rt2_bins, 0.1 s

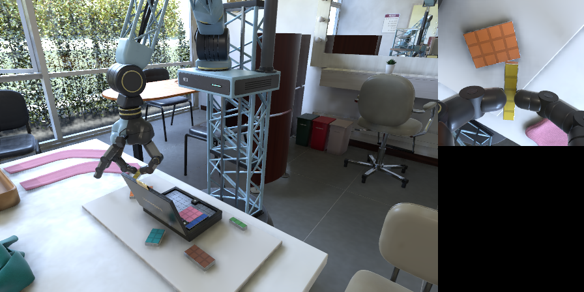R 575 237 52, -1 0 -100, 66 -75 0, 8, tips 0 -17 158, 30 112 167, 0 14 160, -30 116 164. Base. Camera 887 933 438, -63 -68 -38, -74 68 1

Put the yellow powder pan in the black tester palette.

0 124 131 130 129 128 165 255 128 128 128 128 128 128 128 128 128 128 128 128 128 128 128
